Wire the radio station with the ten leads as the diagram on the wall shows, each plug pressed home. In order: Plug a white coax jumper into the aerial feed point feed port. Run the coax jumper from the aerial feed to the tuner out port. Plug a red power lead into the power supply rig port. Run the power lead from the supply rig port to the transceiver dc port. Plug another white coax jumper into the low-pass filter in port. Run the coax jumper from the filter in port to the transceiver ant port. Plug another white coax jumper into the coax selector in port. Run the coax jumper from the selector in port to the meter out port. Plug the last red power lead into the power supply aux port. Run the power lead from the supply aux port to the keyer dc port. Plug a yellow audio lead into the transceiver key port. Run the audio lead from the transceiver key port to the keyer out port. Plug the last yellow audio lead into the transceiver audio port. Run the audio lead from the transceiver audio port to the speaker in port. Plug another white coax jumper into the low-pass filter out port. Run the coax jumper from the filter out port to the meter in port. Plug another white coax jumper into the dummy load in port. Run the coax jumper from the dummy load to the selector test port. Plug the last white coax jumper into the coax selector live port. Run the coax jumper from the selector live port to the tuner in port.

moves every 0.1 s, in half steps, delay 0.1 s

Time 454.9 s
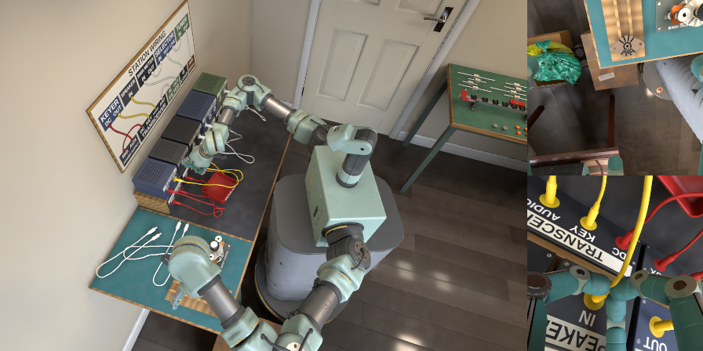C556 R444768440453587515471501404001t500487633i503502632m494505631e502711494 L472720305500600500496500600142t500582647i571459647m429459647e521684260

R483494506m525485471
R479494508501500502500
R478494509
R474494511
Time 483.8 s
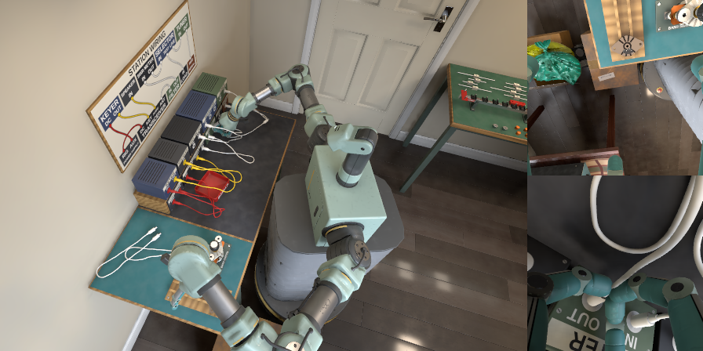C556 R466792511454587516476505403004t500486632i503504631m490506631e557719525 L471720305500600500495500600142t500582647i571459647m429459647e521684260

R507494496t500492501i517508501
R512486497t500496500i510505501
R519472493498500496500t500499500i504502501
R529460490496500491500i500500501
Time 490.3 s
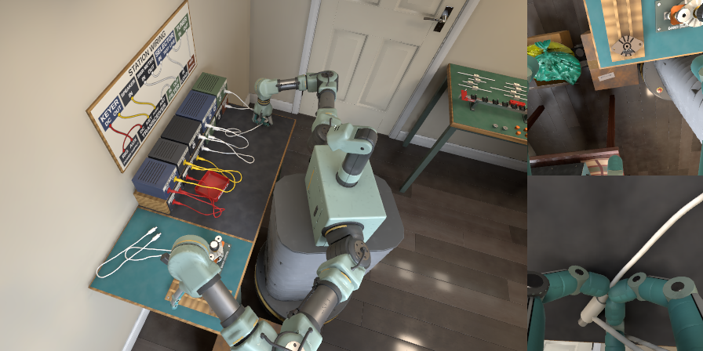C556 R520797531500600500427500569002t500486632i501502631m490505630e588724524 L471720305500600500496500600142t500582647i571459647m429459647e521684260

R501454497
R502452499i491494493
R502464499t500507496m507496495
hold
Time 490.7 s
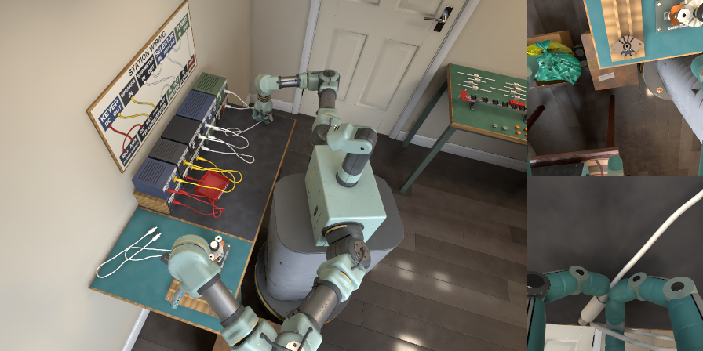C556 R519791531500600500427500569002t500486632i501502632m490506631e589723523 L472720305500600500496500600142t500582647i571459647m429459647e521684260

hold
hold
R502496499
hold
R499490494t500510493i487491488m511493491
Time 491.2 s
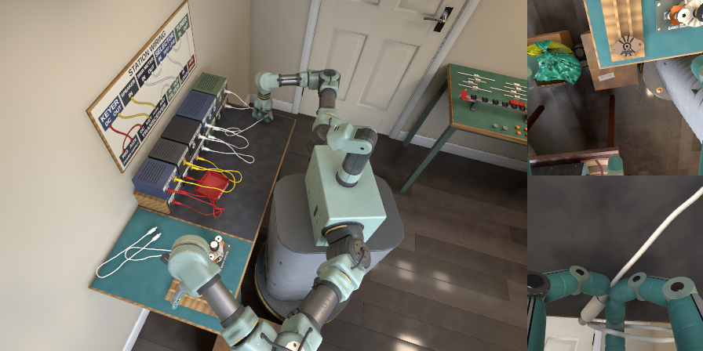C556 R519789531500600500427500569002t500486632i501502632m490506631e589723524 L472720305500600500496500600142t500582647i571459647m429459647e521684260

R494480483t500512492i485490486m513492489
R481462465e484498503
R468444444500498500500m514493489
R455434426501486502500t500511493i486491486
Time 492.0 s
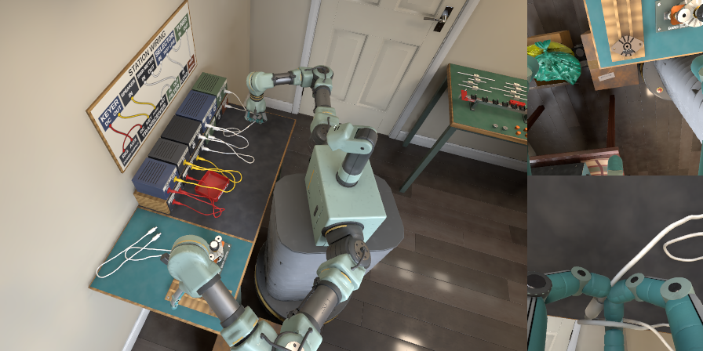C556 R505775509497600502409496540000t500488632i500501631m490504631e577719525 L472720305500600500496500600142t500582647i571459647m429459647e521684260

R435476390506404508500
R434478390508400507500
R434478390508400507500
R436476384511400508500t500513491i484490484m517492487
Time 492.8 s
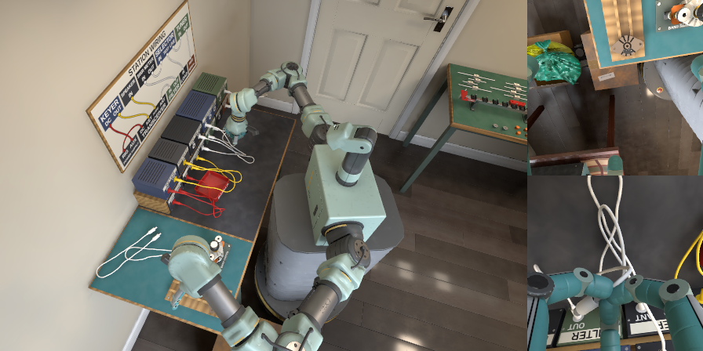C556 R483768473486599505424492436000t500490631i498501631m488501631e541713520 L472721304500600500495500600142t500582647i571459647m429459647e521684259

R434482397519404506500i488491487
R432488411518414505500t500511492i486490485m519496488
R428496431515430504500t500513490i484489482m521494485
R425508461511452504500t500511492i486490485m519495488
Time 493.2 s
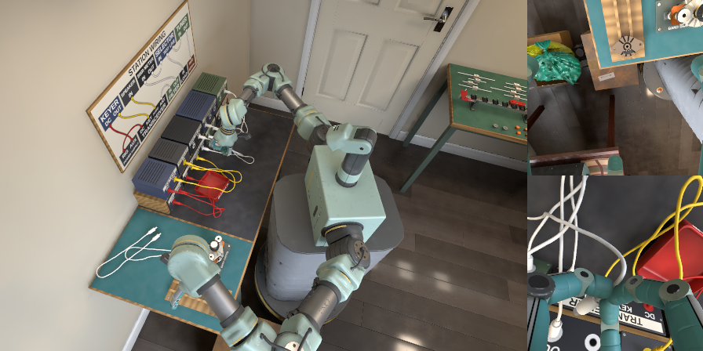C556 R469767456480598507470500405000t500490632i498501631m488501631e522710511 L471720305500600500496500600142t500582647i571459647m429459647e521684260

R423520489505474502500t500508495i490492490m515498492
R435522508t500506496i492493492m513499494
R453518514
R472508511
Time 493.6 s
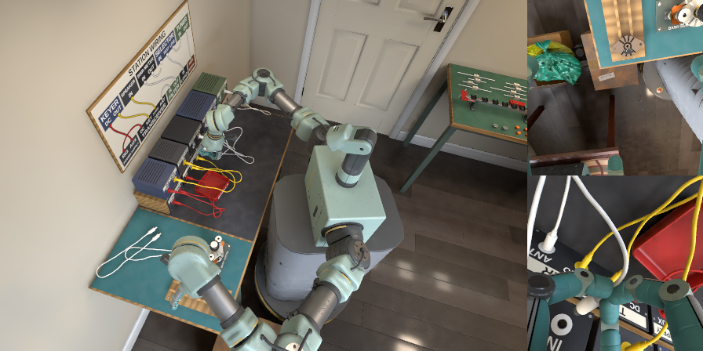C556 R458771457479598507477502403000t500490632i498501632m488501632e516713507 L471720305500600500496500600142t500582647i571459647m429459647e521684260

hold
hold
hold
hold
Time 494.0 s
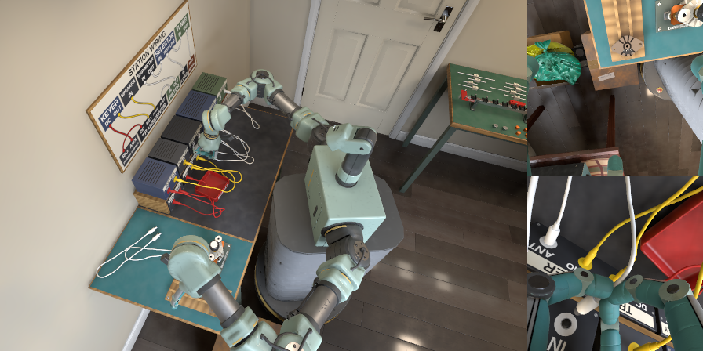C556 R457771457479598507477502403000t500490632i498501632m488501632e515713507 L472720305500600500496500600142t500582647i571459647m429459647e521684260

hold
hold
R503498501
hold
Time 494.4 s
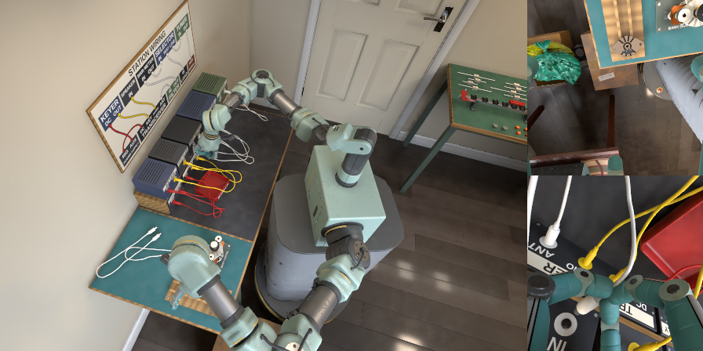C556 R457771457479598507477502403000t500490632i498501632m488501632e515713507 L472720305500600500496500600142t500582647i571459647m429459647e521684260

hold
hold
hold
hold
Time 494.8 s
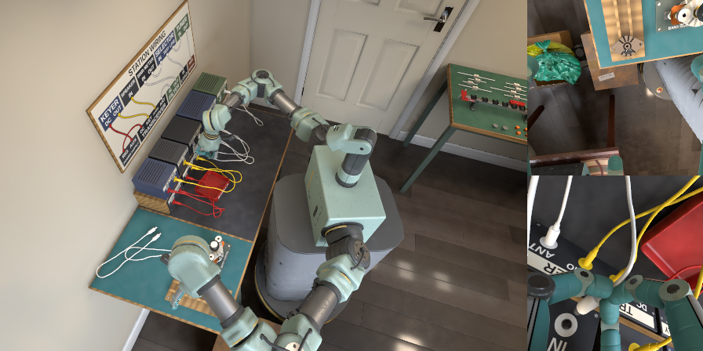C556 R457771457479598507477502403000t500490632i498501632m488501632e515713507 L472720305500600500496500600142t500582647i571459647m429459647e521684260

hold
hold
hold
hold
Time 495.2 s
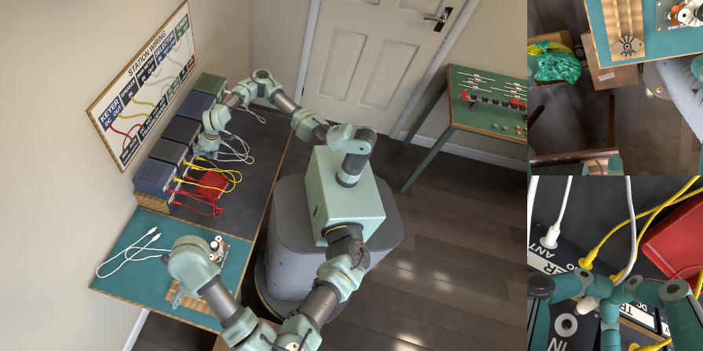C556 R457771457479598507477502403000t500490632i498501632m488501632e515713507 L472720305500600500496500600142t500582647i571459647m429459647e521684260

hold
hold
hold
hold
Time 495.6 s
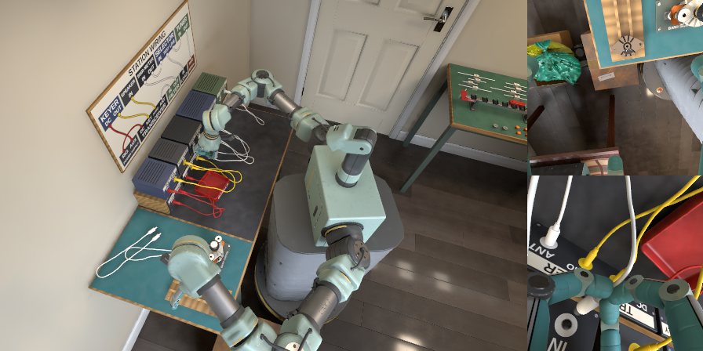C556 R457771457479598507477502403000t500490632i498501632m488501632e515713507 L472720305500600500496500600142t500582647i571459647m429459647e521684260

R503496501
R501492502
R502490504
R500486504
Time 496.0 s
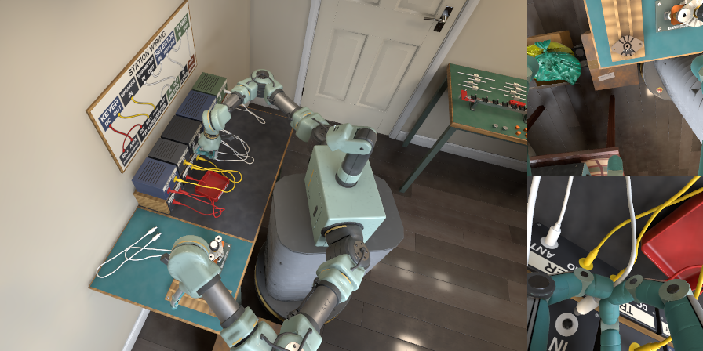C556 R457770458479598507477502403000t500490632i498501632m488501632e516713507 L472720305500600500496500600142t500582647i571459647m429459647e521684260

R500484504
R500484504
R500484504
R500486504
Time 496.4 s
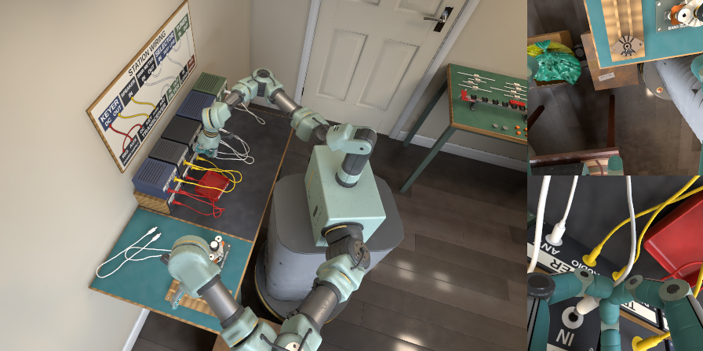C556 R457768459479598506477501403000t500490632i498501632m488501632e516712507 L472720305500600500496500600142t500582647i571459647m429459647e521684260

R497490504
R496496502
R493500499
R491502500
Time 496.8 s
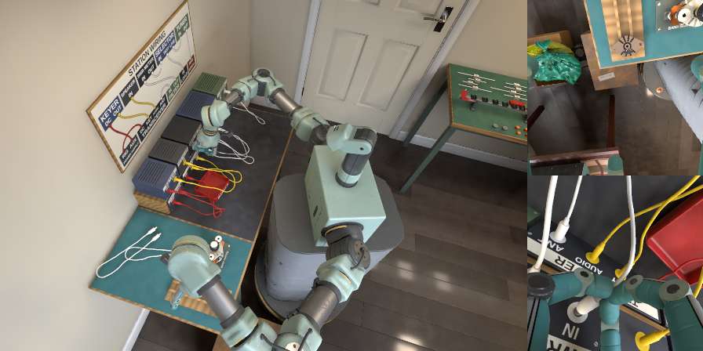C556 R456768459479598506477501403000t500490632i498501632m488501632e516712507 L472720305500600500496500600142t500582647i571459647m429459647e521684260

R491504500
R492504502
R492502502
R493500504
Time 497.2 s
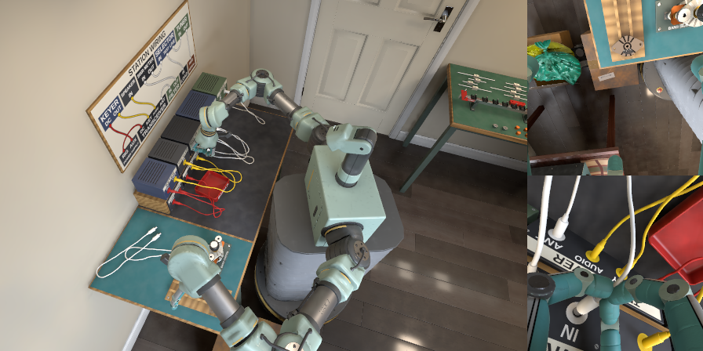C556 R454769459479598506477501403000t500490632i498501632m488501632e515713507 L472720305500600500496500600142t500582647i571459647m429459647e521684260

R496498506
R498496510501500502500t500508494i490492489m515497491
R499496512504502507500t500510493i488491487m517496489
R500496509505502515500t500511491i486489484m519495487
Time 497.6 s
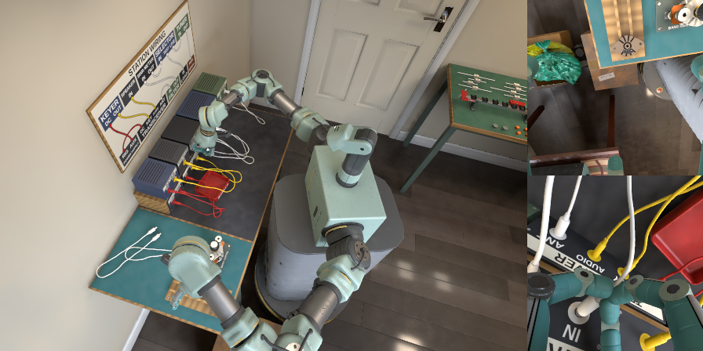C556 R453769460477597507477502403000t500490632i498501632m488501631e515713507 L472720305500600500496500600142t500582647i571459647m429459647e521684260

R501496506508504525500t500513490i484488482m521494485
R500496504509504531500t500514489i482487479m523493482
R499496503511504535500t500515488i482487478m523492481
R497496504510504533500
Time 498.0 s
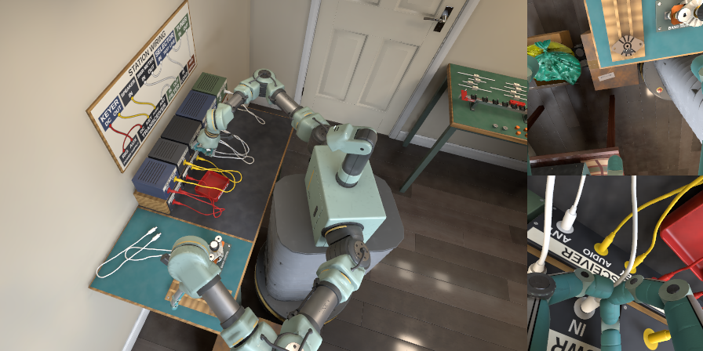C556 R453769461461591513475503403000t500491632i498501632m488501631e518714509 L472720305500600500496500600142t500582647i571459647m429459647e521684260

R495494503506504526500
R491494504503502516500m523492481
R489494505
R489494505501500506500
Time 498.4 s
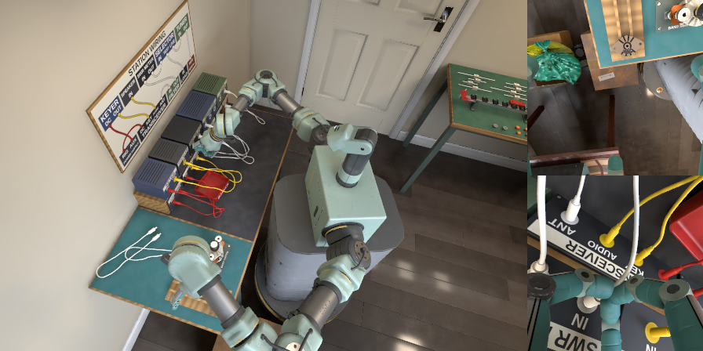C556 R453769461454587515474503404000t500491632i498501632m488501631e519716510 L472720305500600500496500600142t500582647i571459647m429459647e521684260

hold
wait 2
Rt500517486i479485473m526490477
R490492507t500520483i476484468m529489472
R490490507t500520482i476484467m529488471
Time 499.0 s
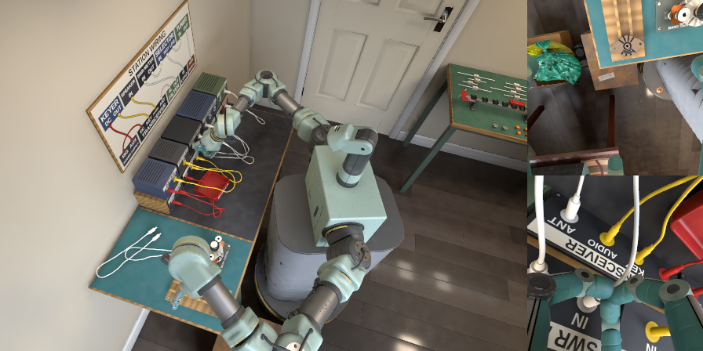C556 R452769461453587515474502404000t500491632i498501632m488501631e519716510 L472720305500600500496500600142t500582647i571459647m429459647e521684260

R489490510i476484466
R490490507
R488490508
R487490509502502504500
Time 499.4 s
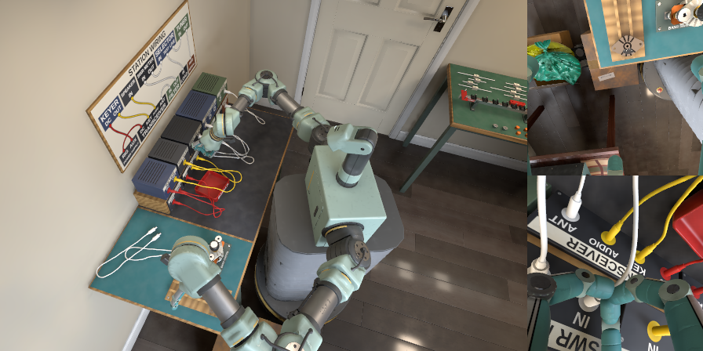C556 R452768461453587515474502404000t500491632i498501632m489502631e519716510 L472720305500600500496500600142t500582647i571459647m429459647e521684260

R483490511
R478490511t500520482m529488471
R475490512
R472490511
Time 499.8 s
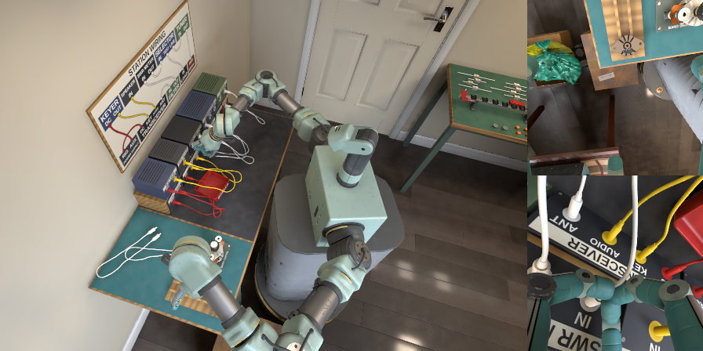C556 R452768461453587515473503404000t500492631i498502632m489502631e519716510 L472720305500600500496500600142t500582647i571459647m429459647e521684260

R469490513
R498500501500500500500
hold
hold
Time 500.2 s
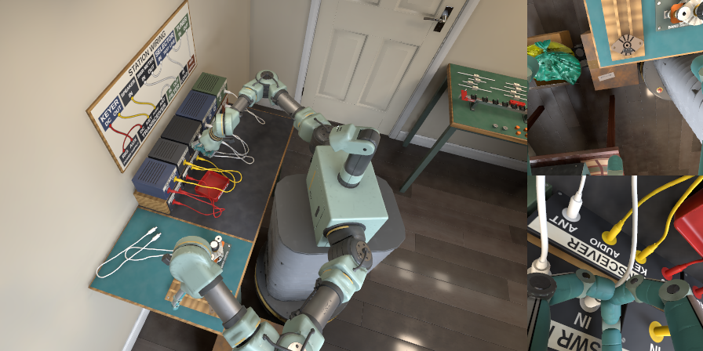C556 R451769461453587516473502404000t500492631i498501632m489502631e519716510 L472720305500600500496500600142t500582647i571459647m429459647e520684260

hold
hold
hold
R501494502t500518485i478485470m527488474
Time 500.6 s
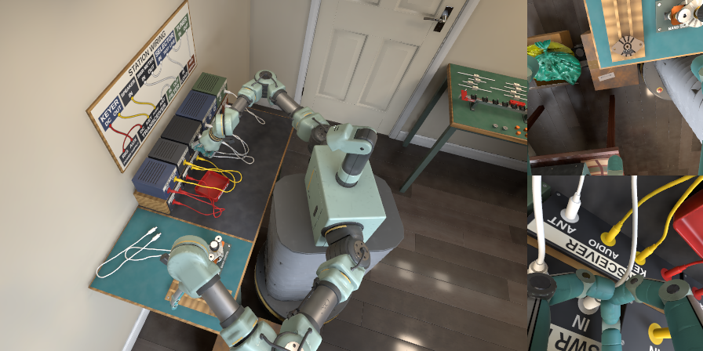C556 R451769461453587515473502404000t500492631i498501632m489502631e519716510 L472720305500600500495500600142t500582647i571459647m429459647e521684260

R504494500t500508492i491492485m517494486
Rt500495500i510503498m501503498
R506494499t500489502i519508501m493507501
R510490497t500488503i520509502m492508503
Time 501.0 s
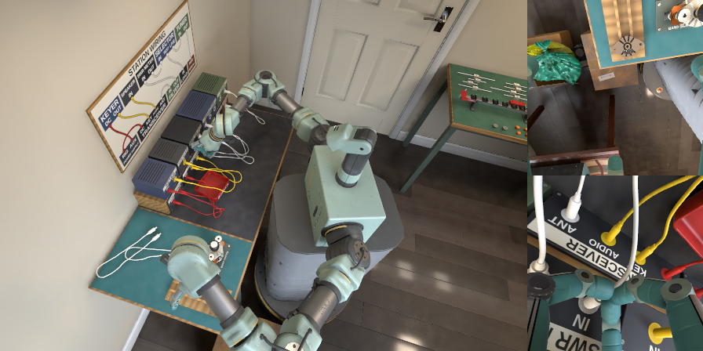C556 R452769461453587515473503404005t500487631i506504630m489504630e519716510 L471720305500600500495500600142t500582647i571459647m429459647e521684260

R514484497t500490502i515508502m493507503
R523474493497500495500t500496500i506503501m498503501
R535466489496500487500t500501500i500500501
R556458482491500473500t500502500
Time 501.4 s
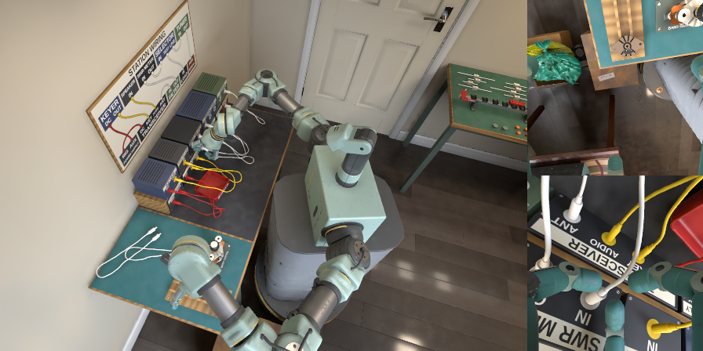C556 R454766461454588515473502404026t500478633i519511632m483510632e520714510 L472720305500600500496500600142t500582647i571459647m429459647e521684260

R577454475487500460500
R596450468482500446500i499500500
R604450467482500440500
R592456470483500448500
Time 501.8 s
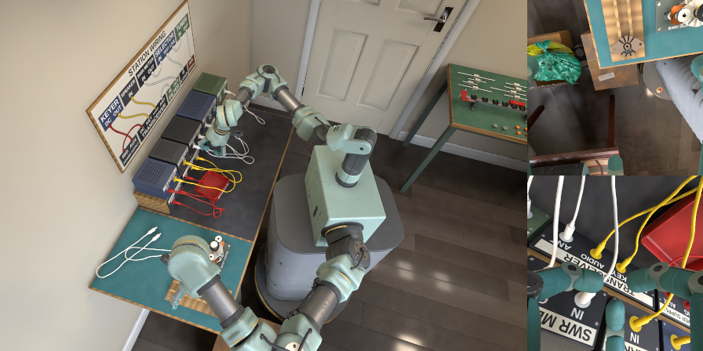C556 R468759456477597507473501404024t500480633i517510633m483510632e521706510 L472720305500600500496500600142t500582647i571459647m429459647e521684260

R573464475487500460500
R544478485492500475500
hold
hold
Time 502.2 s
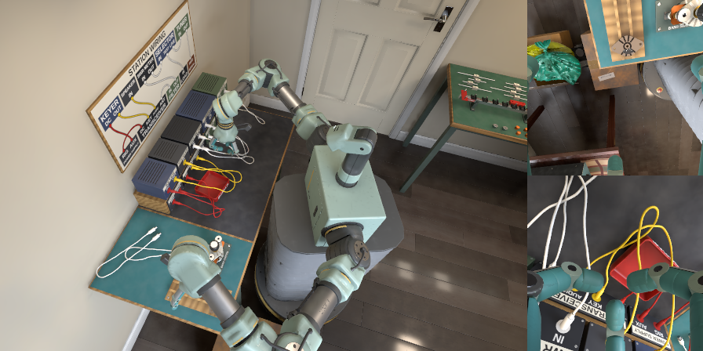C556 R480754452499600500474500404024t500480633i517510633m483510632e521702509 L472720305500600500496500600142t500582647i571459647m429459647e521684260

hold
hold
B500500503
B500500513
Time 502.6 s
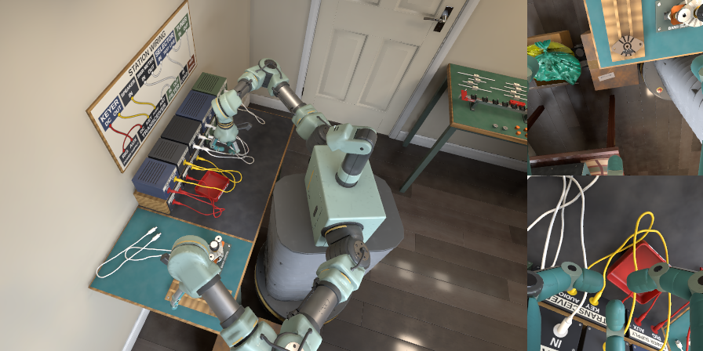C556 R480754452500600500474500403024t500480633i517510633m483510632e520702509 L472720305500600500495500600142t500582647i571459647m429459647e521684260

B500500527
B500500541
B500499553
B499499563
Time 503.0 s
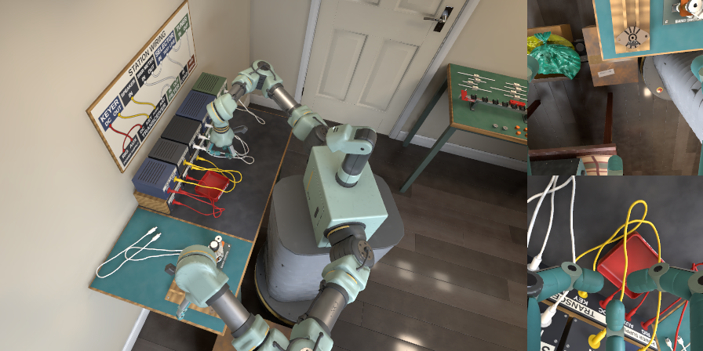C556 R472754440500600500485500401024t500480633i517510633m483510632e506702502 L481720293500600500484500599142t500582647i571459647m429459647e535684254

B499499570
B500500574
B500500576
B500499574
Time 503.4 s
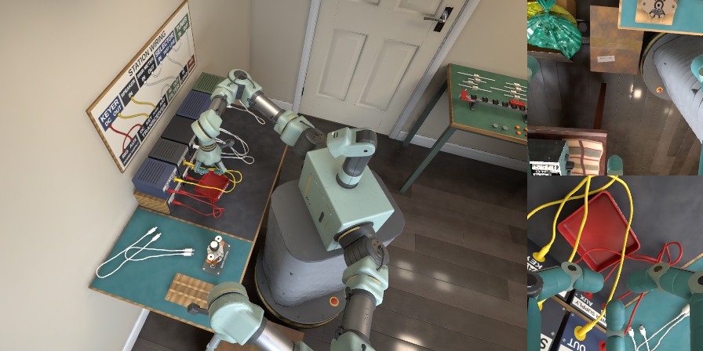C556 R463754419500600500503500400024t500480633i517510633m483510632e483702483 L499720276500600500466500594142t500582647i571459647m429459647e563684247

B500499570
B500499563
B499500553
B499500541
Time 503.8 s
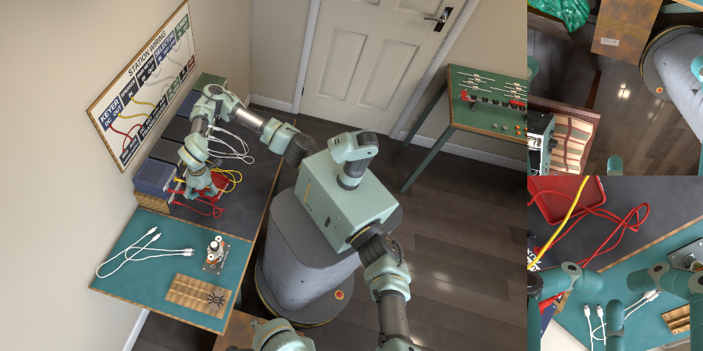C556 R458754395500600500523500403024t500480633i517510633m483510632e465702463 L521720262500600500448500586142t500582647i571459647m429459647e588684246

B500500527
B500500513
hold
hold
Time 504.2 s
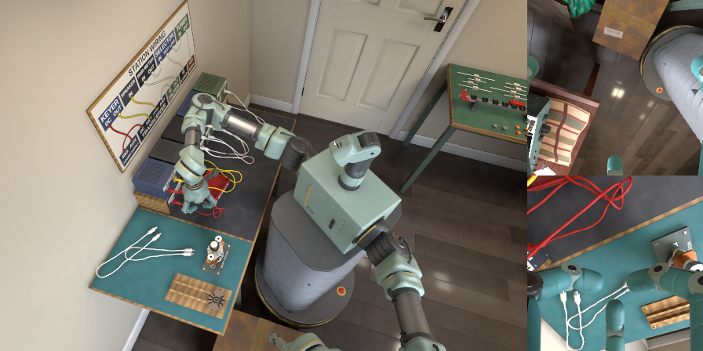C556 R458754386500600500530500404024t500480633i517510633m483510632e461702457 L530720258500600500443500582142t500582647i571459647m429459647e595684246

hold
hold
hold
R494500497500512500500
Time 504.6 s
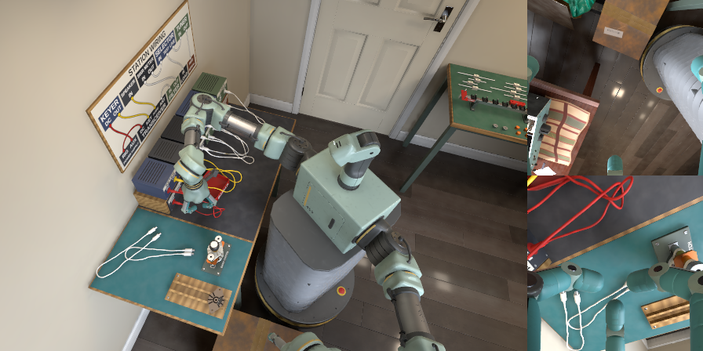C556 R458754387500600500529500404024t500480633i517510633m483510632e461702457 L529720258500600500443500582142t500582647i571459647m429459647e595684246

R485504494500526500500
R469510491500550500500
R457514487500570500500
R447518484500586500500
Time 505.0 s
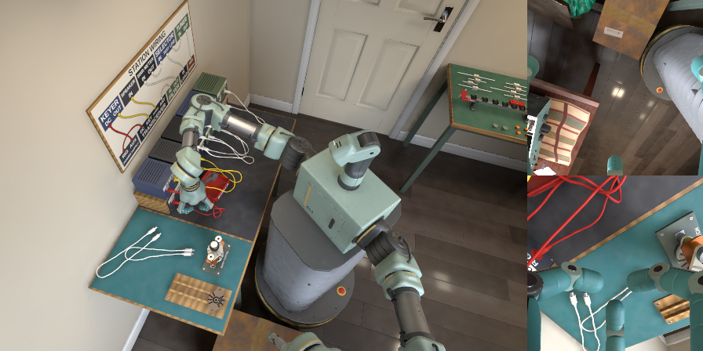C556 R453756385500600500505500400024t500480633i517510633m483510632e461702455 L529720258500600500443500582142t500582647i571459647m429459647e595684246

R444520482500594500500
R442522480500596502500
R442520480500596502500
R442520482500596502500
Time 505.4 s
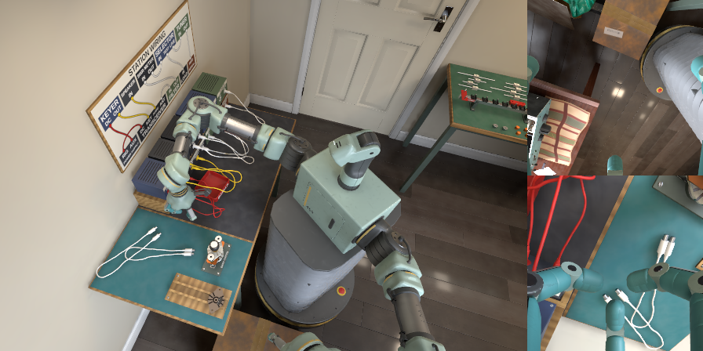C556 R443760382500600500451500413024t500480633i517510633m483510632e459701450 L529720258500600500443500582142t500582647i571459647m429459647e595684246

R442520482500596502500
R440520481500598502500
R440520481500598502500
R442522482498598500500
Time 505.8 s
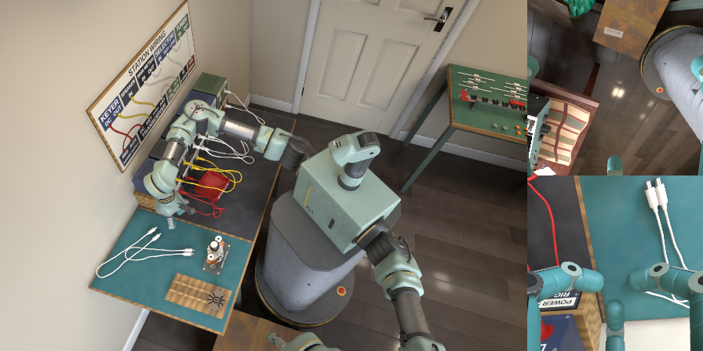C556 R431764378500600501408501460024t500480633i517510633m483510632e457700444 L529720258500600500443500582142t500582647i571459647m429459647e595684246

R442522482498596502500
R442522482500596502500
R440520481500596502500
R440520481500596500500
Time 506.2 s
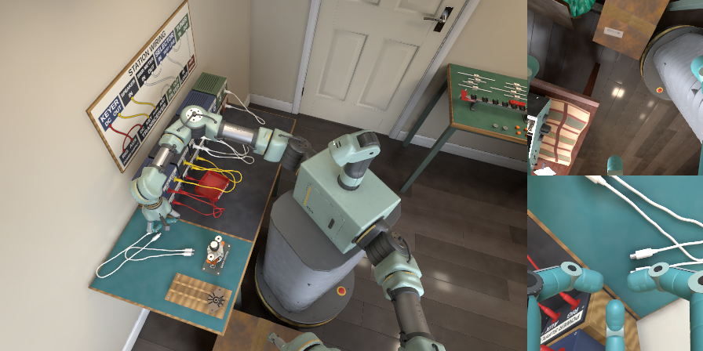C556 R422768375500600500400500509024t500480633i517510633m483510632e455700436 L529720258500600500443500582142t500582647i571459647m429459647e595684246

R442520482500596502500
R444520482500594502500
R448518482500590502500
R457514485500572502500
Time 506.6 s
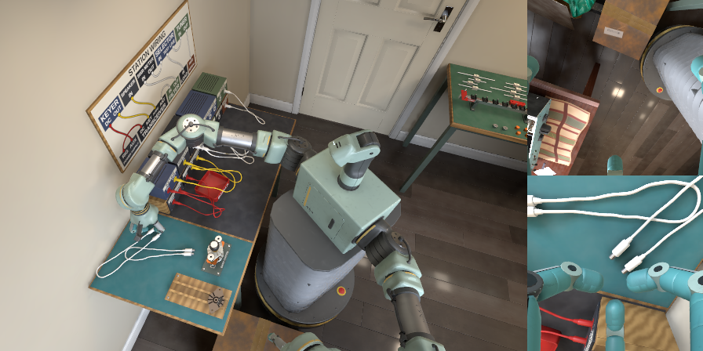C556 R410772371501600500425500566024t500480633i517510633m483510632e454700427 L529720258500600500443500582142t500582647i571459647m429459647e595684246

R469510491500552502500
R482504496500528502500
R494500499
R502498500500504500500
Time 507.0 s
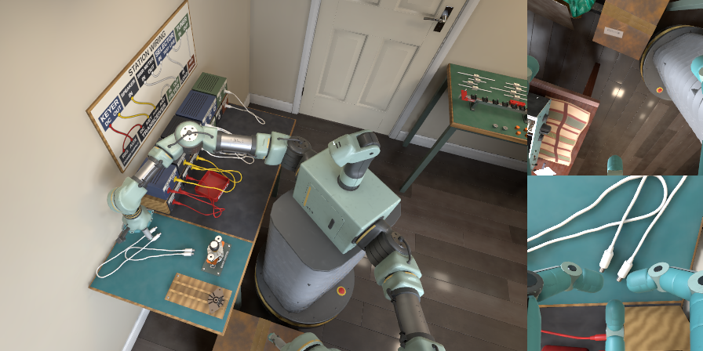C556 R407774370500600500437500578024t500480633i517510633m483510632e454701422 L529720258500600500443500582142t500582647i571459647m429459647e595684246

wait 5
R502496500
hold
hold
hold
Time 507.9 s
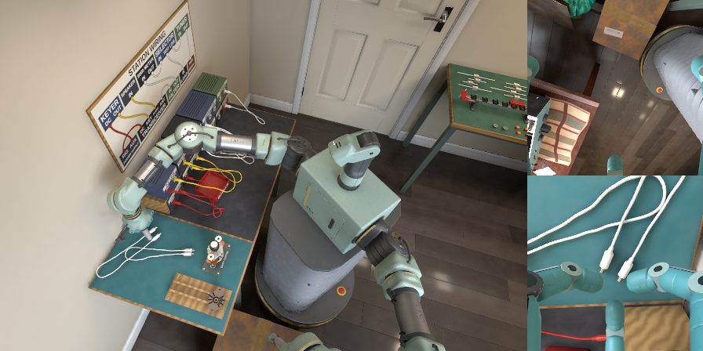C556 R407774370500600500438500578024t500480633i517510633m483510632e454701422 L529720258500600500443500582142t500582647i571459647m429459647e595684246

R502508500498500500500
R504524502
R504550504498502502500
R506570505
R504580504500504502500
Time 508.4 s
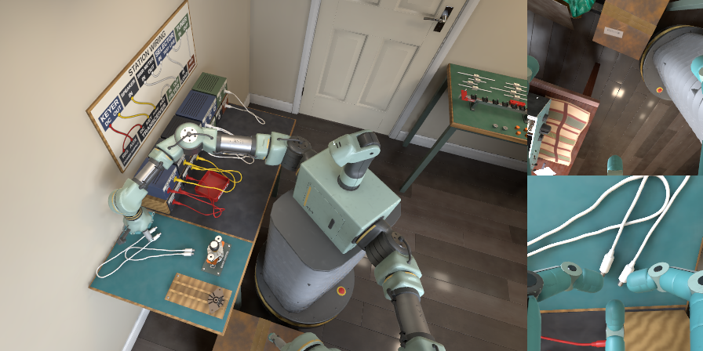C556 R407779370500600500438500579024t500480633i517510633m483510632e453705423 L529720258500600500443500582142t500582647i571459647m429459647e595684246

R504580504
R504566502500502500500
R504552502
R504538502
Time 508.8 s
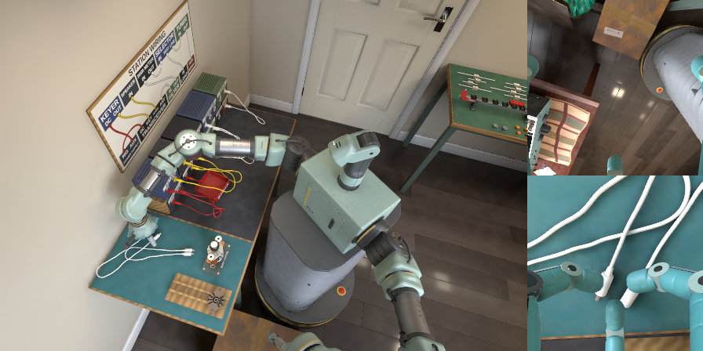C556 R407793371500600500439500579024t500480633i517510633m483510632e452712422 L529720258500600500443500582142t500582647i571459647m429459647e595684246

R502530502
R502520500
R502512500
hold
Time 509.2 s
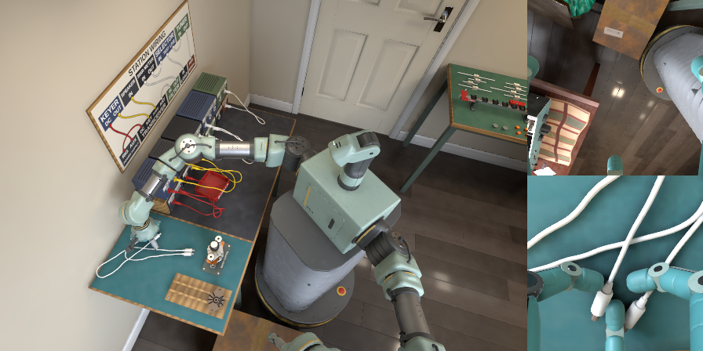C556 R407798371500600500439500579024t500480633i517510633m483510632e452715421 L529720258500600500443500582142t500582647i571459647m429459647e595684246

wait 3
R504502502
hold
R504506502
Ri501499500
